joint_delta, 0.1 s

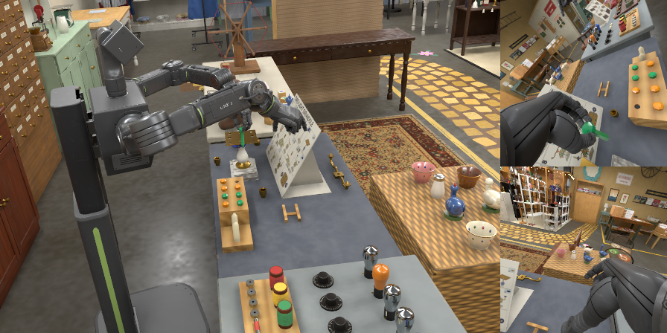R joints 3 112 9 111 100 -49 64, 501 -360 399, 21 44 -87, 90 -44 0, 53, tips 12 -5 104, 12 84 105, 5 37 62, -8 34 55, -18 33 50. L joints 90 44 -85 114 84 -59 13, 480 49 251, -1 1 -100, -52 86 1, 15, tips 13 -24 104, 20 -51 105, 5 -53 105, -9 -35 47, -18 -35 43. Torso joints 701. Base. Camera -21 -1568 961, 27 84 -46, 94 -34 -7

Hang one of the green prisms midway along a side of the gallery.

R499500499501498501501501t500500500i499499500m500500499l500500499 L486540539375660469207485t501488496i499506498m499507497r500500500l500500500 T501 B500500500
